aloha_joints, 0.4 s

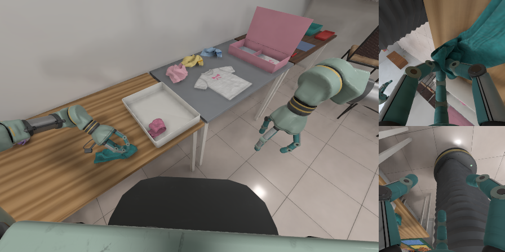R joints 90 62 -87 124 -113 107 26, 377 -258 1000, -10 14 -98, -99 -6 10, 89, tips 0 -53 147, 46 26 146, -46 26 147. L joints 69 63 -100 81 -67 79 48, 409 314 841, -20 -69 -70, 19 67 -71, 3, tips 0 13 147, 6 -4 146, -5 -5 146. Torso joints 397. Base. Head 3 52. Camera 101 4 1425, 62 3 -79, 5 -100 0
[1.211, 1.104, -1.749, 1.414, -1.175, 1.383, 0.833, 0.02, 0.000, 0.013, 0.147, 0.006, -0.004, 0.146, -0.005, -0.005, 0.146, 1.565, 1.074, -1.517, 2.158, -1.980, 1.859, 0.446, 0.63, 0.000, -0.053, 0.147, 0.046, 0.026, 0.146, -0.046, 0.026, 0.147, 0.397, 0.000, 0.000, 0.000, 0.049, 0.900]

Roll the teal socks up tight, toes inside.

[1.154, 1.091, -1.724, 1.291, -1.089, 1.444, 0.715, 0.00, 0.000, 0.003, 0.142, -0.004, 0.003, 0.140, 0.004, 0.002, 0.140, 1.565, 1.074, -1.517, 2.158, -1.980, 1.859, 0.446, 0.63, 0.000, -0.053, 0.147, 0.046, 0.027, 0.146, -0.046, 0.027, 0.147, 0.397, 0.000, 0.000, 0.000, 0.048, 0.900]
